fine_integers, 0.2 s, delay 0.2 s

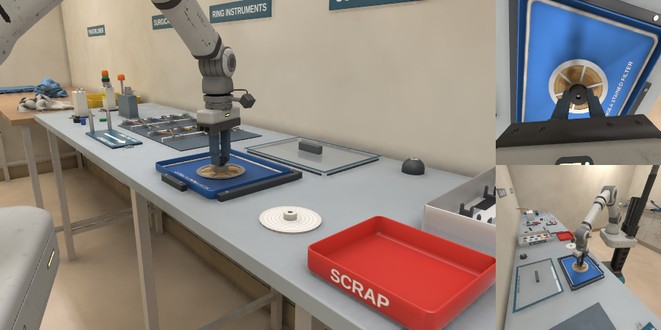R 489 479 42, 0 0 -100, -77 -64 0, 29. Camera 294 -400 294, 28 92 -29, 96 -29 -1
48891,47903,4209,28434,-13277,-15,2872

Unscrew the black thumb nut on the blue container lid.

48813,47866,4273,31403,516,-204,36
